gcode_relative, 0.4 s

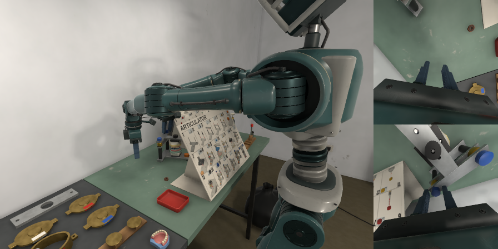R 643 -65 129, 23 -5 -97, 15 99 -1, 32. L 613 181 100, -1 0 -100, -79 61 1, 32. Base. Camera -37 729 510, 54 -78 -32, -82 -57 -1

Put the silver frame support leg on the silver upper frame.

T1 G91 G1 X-3.3 Y-3.6 Z20.7 A-0.1 B-0.1 C-0.5 S25.9
